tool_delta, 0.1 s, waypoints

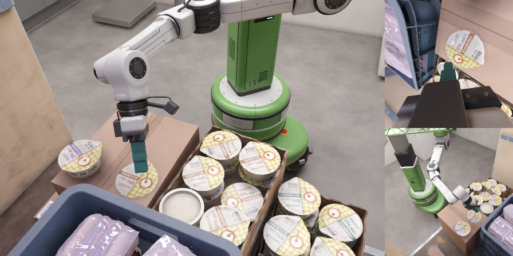R -151 592 485, 5 85 -53, -7 53 84, 0. Camera 1036, -4 70 71, 100 6 0

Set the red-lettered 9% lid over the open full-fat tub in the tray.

R526509511505496493500
